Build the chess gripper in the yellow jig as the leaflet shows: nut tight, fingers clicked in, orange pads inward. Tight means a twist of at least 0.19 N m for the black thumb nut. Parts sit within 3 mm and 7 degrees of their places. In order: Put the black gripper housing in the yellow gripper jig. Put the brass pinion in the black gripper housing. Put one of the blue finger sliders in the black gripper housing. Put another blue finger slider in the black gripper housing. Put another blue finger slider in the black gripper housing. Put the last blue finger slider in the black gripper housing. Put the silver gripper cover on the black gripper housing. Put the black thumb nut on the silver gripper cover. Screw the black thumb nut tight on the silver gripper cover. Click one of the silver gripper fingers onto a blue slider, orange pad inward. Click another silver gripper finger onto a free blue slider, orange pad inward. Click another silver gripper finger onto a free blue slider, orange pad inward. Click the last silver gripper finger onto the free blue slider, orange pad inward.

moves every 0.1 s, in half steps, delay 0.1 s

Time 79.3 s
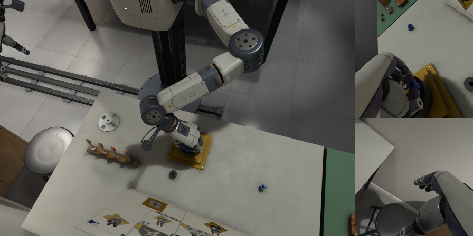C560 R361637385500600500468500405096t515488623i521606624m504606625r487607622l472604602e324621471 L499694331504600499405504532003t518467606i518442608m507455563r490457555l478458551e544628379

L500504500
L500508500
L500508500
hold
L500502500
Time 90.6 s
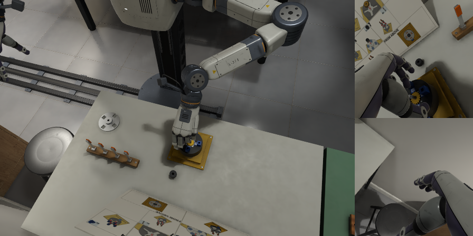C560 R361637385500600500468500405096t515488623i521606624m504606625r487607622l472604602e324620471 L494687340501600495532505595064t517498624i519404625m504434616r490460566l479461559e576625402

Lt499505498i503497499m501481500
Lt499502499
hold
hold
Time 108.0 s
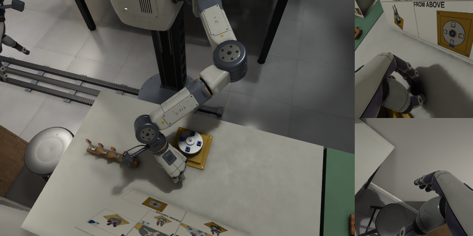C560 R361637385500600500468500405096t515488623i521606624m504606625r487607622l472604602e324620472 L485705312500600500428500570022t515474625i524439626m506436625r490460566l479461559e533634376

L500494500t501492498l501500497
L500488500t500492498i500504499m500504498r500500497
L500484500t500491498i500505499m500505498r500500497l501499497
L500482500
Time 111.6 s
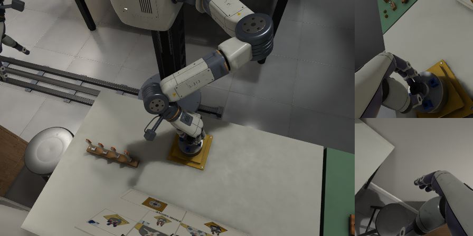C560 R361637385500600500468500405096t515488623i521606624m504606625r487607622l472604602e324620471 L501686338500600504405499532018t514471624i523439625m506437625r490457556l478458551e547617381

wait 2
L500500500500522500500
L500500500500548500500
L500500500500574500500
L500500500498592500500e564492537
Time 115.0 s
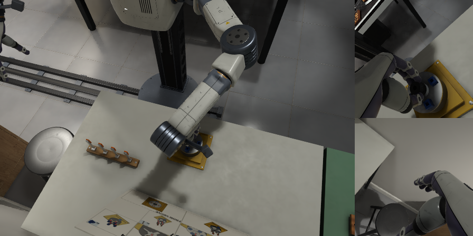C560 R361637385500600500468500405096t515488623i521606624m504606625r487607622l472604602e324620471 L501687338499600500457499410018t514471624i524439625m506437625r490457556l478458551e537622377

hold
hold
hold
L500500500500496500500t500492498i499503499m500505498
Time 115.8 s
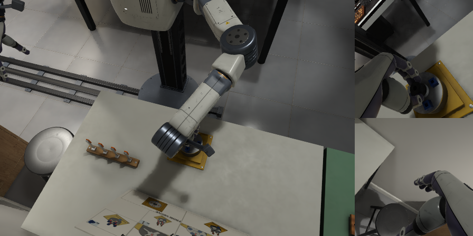C560 R361637385500600500468500405096t515488623i521606624m504606625r487607622l472604602e324620471 L501687338500600500466500406022t514473624i524438625m506436625r490457556l478458551e537622377

L500500500500406500500e541510514
L502500500500394500500t501500500i500497500r500501501l500500501
L502498502500390502500m500499500r500502503l500501504e577506533
L500500502500388502500r500501503l501503504
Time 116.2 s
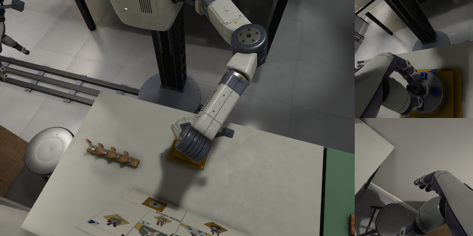C560 R361637385500600500468500405096t515488623i521606624m504606625r487607622l472604602e324620472 L501687338501600500534500406026t514475624i524434625m506434625r490458557l478458551e545624379

L498498500500388502500i500499500r500501506l500501504e589494552
L500498500500388500500m500499500r500501505
L500498502498388500500r500500504l500500502
L500498502498392502500r500500502
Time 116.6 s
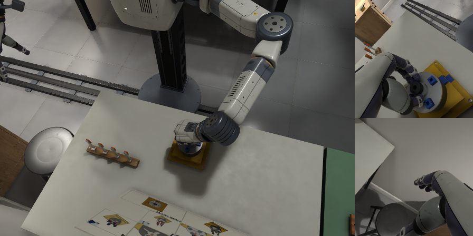C560 R361637385500600500468500405096t515488623i521606624m504606625r487607622l472604602e324620472 L501687338502600501592499462027t515475624i524433625m506433625r490459563l478460556e563624390

L500498500498396502500r500500502l501500502e566492563
L498498500498408502500
L496498500498418502500l500500502
L498500500498424502500r500501501
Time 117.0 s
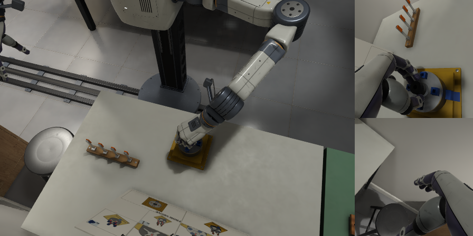C560 R361636385500600500468500405096t515488623i521606624m504606625r487607622l472604602e324620472 L501687339501600501594499533027t515475624i524433625m506432625r490459565l479460558e577623402

L498498500498428502500e514488520
L498498502500432500500l501501501
L498498500500432500500e500506500
L500502500500426500500
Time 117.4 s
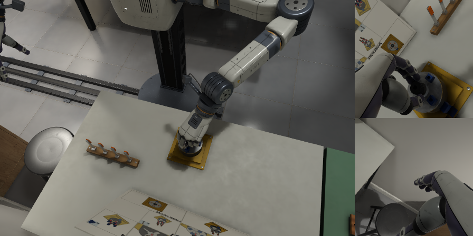C560 R361637385500600500468500405096t515488623i521606624m504606625r487607622l472604602e324620472 L501686339501600501565499576027t515475624i524433625m506432625r490460566l479461559e580621406

L500500498500420500500
L498498496498418500500
L498500498498406500500
L498500498500396500500
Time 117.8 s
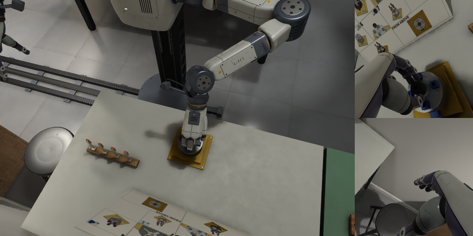C560 R361637385500600500468500405096t515488623i521606624m504606625r487607622l472604602e324620471 L501686338500600500511500599027t515475624i524433625m506432625r490460566l479461560e577622403

L500500498500390500500e423488431
L500500498500388498500
L500500498502388498500e412492438
L500502500502388498500
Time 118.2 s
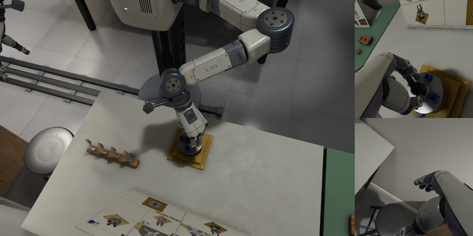C560 R361637385500600500468500405096t515488623i521606624m504606625r487607622l472604602e324620471 L501686338499600499435500576027t515475624i524433625m506432625r490460566l479461560e563620390

L502502500502388498500e416500455
L500502502504390498500e419472465
L500500502504390500500e420454473
L500498502502396500500e435460483
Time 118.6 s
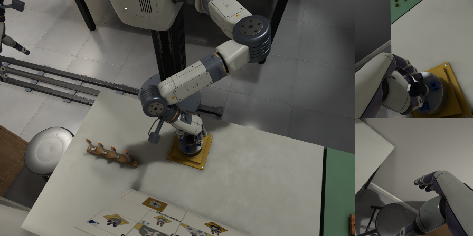C560 R361637385500600500468500405096t515488623i521606624m504606625r487607622l472604602e324620471 L501687338499600500400500505027t515475624i524433625m506432625r490460566l479461560e546618380

L500496500502434498500
L500498500502474498500e480490496
L502500500500496500500
hold
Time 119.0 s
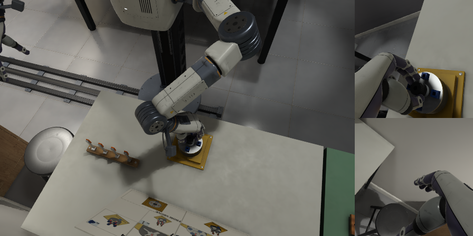C560 R361637385500600500468500405096t515488623i521606624m504606625r487607622l472604602e324620471 L501686338500600500406500465027t515475624i524433625m506432625r490460566l479461560e537613378

hold
L498502500502502500500t500496500i500504500m500504500
L500502500500504500500
L500500500500504500500t500496500i499504500
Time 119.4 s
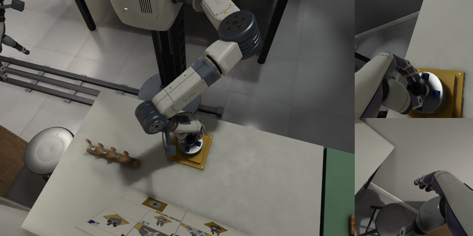C560 R361637385500600500468500405096t515488623i521606624m504606625r487607622l472604602e324620471 L501686338500600500406500466024t515473624i524435625m506434625r490460566l479461560e537612378

L502500500500504500500t500501500i499504500m500504500
L500500500500504500500i500504500m500499500
L500500500500506500500t500497500i500501500m500500499
L500500500500510500500t501490498i500501499m500502499r500499498l500499499
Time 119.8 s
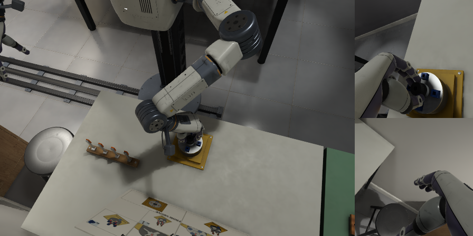C560 R361637385500600500468500405096t515488623i521606624m504606625r487607622l472604602e324620471 L501686338500600500405500469022t515474624i524438626m506436625r490460566l479461560e537612378

L500500500500520500500t501485496i499504498m500505498r500500497l500500497
L500500500500552500500t501489497i499504499m500504499r500500497l501500497
L500500500500584500500m500504499r500500497l501500497
L500500500500600500500t500490498i499505499m500505499r500500497l501499497e550478524
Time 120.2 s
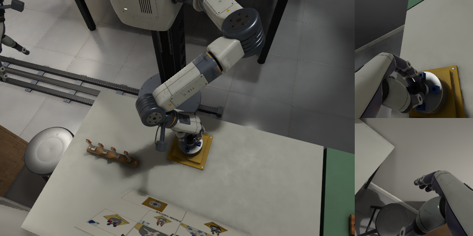C560 R361637385500600500468500405096t515488623i521606624m504606625r487607622l472604602e324620472 L501686338500600500400500497019t516471624i524438625m506436625r490460563l479461557e539611379

L500500500500602500500t499488497m500506498r500500497
L500500502500604500500t499486496i499506498r500500497l500500498
L500500502500604502500r500500497l500500498e588516544
L500500502500604502500l500500498e595536551
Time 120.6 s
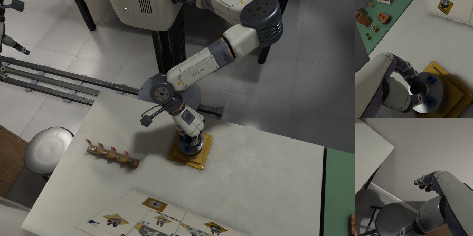C560 R361637385500600500468500405096t515488623i521606624m504606625r487607622l472604602e324620471 L501686338500600501426500567019t516471624i524438625m506437625r490460560l479460554e551608384

L502500502500604502500r500499498l500499498
L502500500500604500500
L500500500500602500500
L502500500500592502500m499506498r499499499l500499499
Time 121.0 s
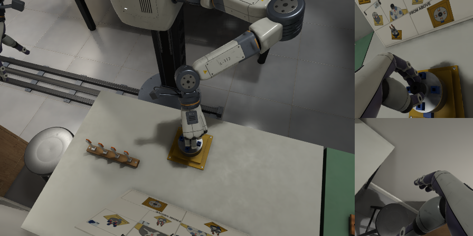C560 R361637385500600500468500405096t515488623i521606624m504606625r487607622l472604602e324620472 L501686338501600501495499600019t516471624i524438625m507436625r491459557l479459552e570615396

L502500500500584504500
L502500500500578502500
L502500500500572502500t499487496r500498499e514502518
L502500500500568502500
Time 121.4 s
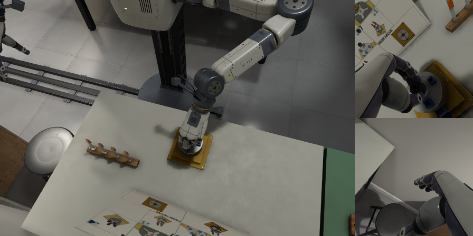C560 R361637385500600500468500405096t515488623i521606624m504606625r487607622l472604602e324620472 L501686339501600500548499588018t516470624i524438625m506436625r490459556l478458551e579619405

L502500498502566502500
L502502498502566500500
L502500498500568500500
L502500498500574502500
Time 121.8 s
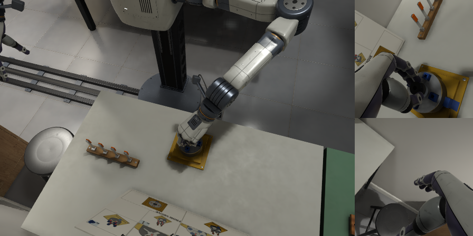C560 R361637385500600500468500405096t515488623i521606624m504606625r487607622l472604602e324620471 L501687339501600500588499548018t515470624i523438625m506436625r490457556l478458551e579619405

L500500498502584502500
L500500498502590500500
L500500498502598500500t498488497m500507497e438504441
L500500498502604500500
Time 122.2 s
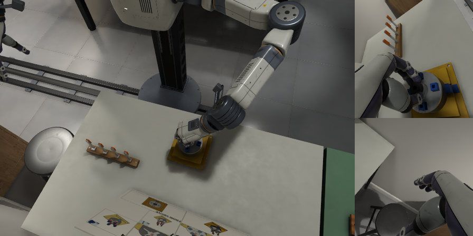C560 R362637385500600500468500405096t515488623i521606624m504606625r487607622l472604602e324620471 L501687339500600499599500487018t515470624i523438625m506436625r490457556l478458551e573622398

L500500498500606500500
L498500498500606498500e412500442
L498500500502604498500
L498500498502604498500
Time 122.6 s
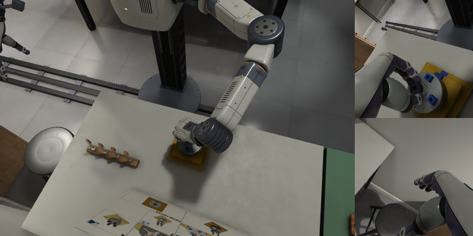C560 R362637385500600500468500405096t515488623i521606624m504606625r487607622l472604602e325620471 L501687338499600499561499421018t515471624i523438625m506437624r490457556l478458551e557623385

L498500500502604498500e421494465
L498500500500604498500
L498500500500604498500
L498500500500596496500e459486487
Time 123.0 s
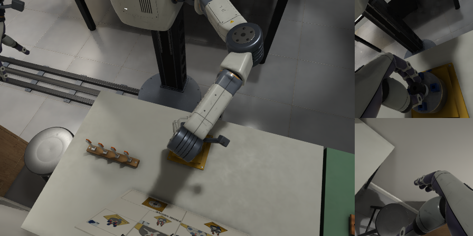C560 R361637385500600500468500405096t515488623i521606624m504606625r487607622l472604602e324620471 L502687338498600499489499401019t514471624i523439625m506437624r490457556l478458551e542622378

L498500500500558496500
L498500502500520498500
hold
hold
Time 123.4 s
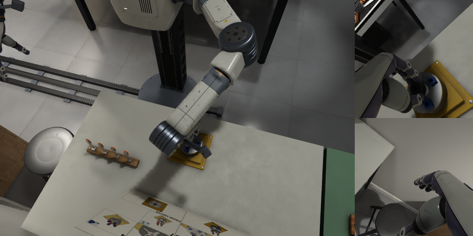C560 R361637385500600500468500405096t515488623i521606624m504606625r487607622l472604602e324620471 L501687338499600500455499411019t514471624i523439625m506437624r490457556l478458551e537620377

L498500502500496498500t499490497i500503499m500504498
L498500502500490498500t500497500i500501500m500501500
L500500502500478500500t500501500i500499500m500499500
L500500502500462500500t500503500i500496500m500497500
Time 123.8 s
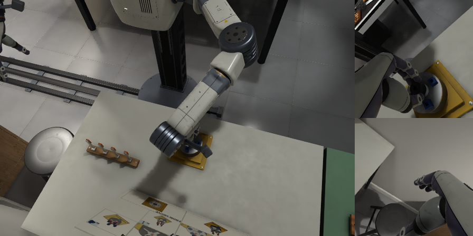C560 R361637385500600500468500405096t515488623i521606624m504606625r487607622l472604602e324620472 L501687338500600500459500409020t514472625i524438625m506436625r490457556l478458551e537620377

L500500502500432500500
L500500502500404500500e541510512
L500500500500390500500i500498500r500501502l500501501
L502498500500388500500r500502504l500501504e573504530
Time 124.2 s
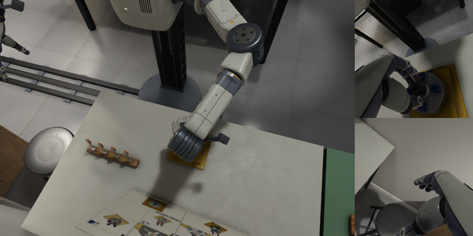C560 R361637385500600500468500405096t515488623i521606624m504606625r487607622l472604602e324620472 L501687338500600499514499401026t514474624i524435625m506434624r490457556l478458551e542622378

L502500502500388502500i500498500m500499501r500501503l500501503
L500498502500388502500r500503504l501501506e591498552
L500498500500390502500t501500500r500501505
L498498500500390502500m501500500e584494563
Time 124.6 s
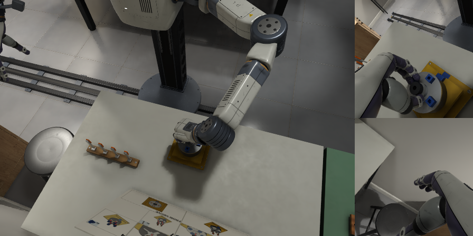C560 R361637385500600500468500405096t515488623i521606624m504606625r487607622l472604602e324620472 L501687339501600500582499443027t514474624i524433625m506433625r490460561l479460556e559623387

L498498500500392502500r500499503l500500502
L498498502498398502500r500500502
L500500502498408502500r500500502e549490552
L500500500498420502500
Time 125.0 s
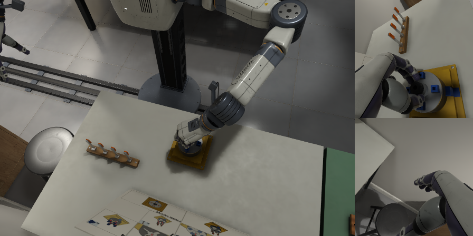C560 R361637385500600500468500405096t515488623i521606624m504606625r487607622l472604602e324620472 L501687339501600500598499517027t515474624i524432625m507433625r490460565l479460559e574622400

L498500500500426500500
L498500500500430500500
L498498500500432500500
L498498500500434500500e506514505
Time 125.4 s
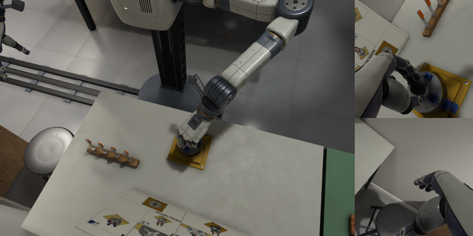C560 R361637385500600500468500405096t515488623i521606624m504606625r487607622l472604602e324620472 L501687339501600500575499566027t515474624i524432625m507433625r490460566l479460559e579620406

L498500500498430500500
L500502498498422500500
L498498496498418502500
L500500498500410500500
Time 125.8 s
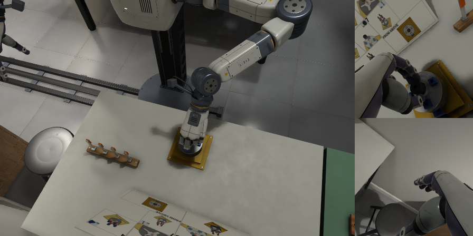C560 R361637385500600500468500405096t515488623i521606624m504606625r487607622l472604602e324620471 L501687339501600500538499593027t515474624i524432625m507433625r490460566l479460559e579622405

L500500498500398500500
L498500498500390498500e421484429
L498500498500388498500
L500500498502388498500
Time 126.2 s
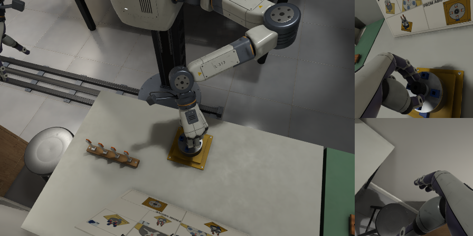C560 R361637385500600500468500405096t515488623i521606624m504606625r487607622l472604602e324620471 L501687338499600500456500590027t515474624i524432625m507433625r490460566l479460559e568620394

L502502500502388498500e412504444
L502502500502388498500e418496455
L500502500502390498500e418478463
L500500500502390498500e423466471
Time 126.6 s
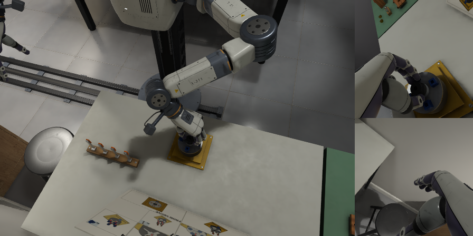C560 R361637385500600500468500405096t515488623i521606624m504606625r487607622l472604602e324620471 L501687338499600499404499529027t515475624i524432625m507433625r490460566l479460559e551620382

L500498502502390500500e430466478
L500498502502422500500e457478489
L500496500502464500500
hold
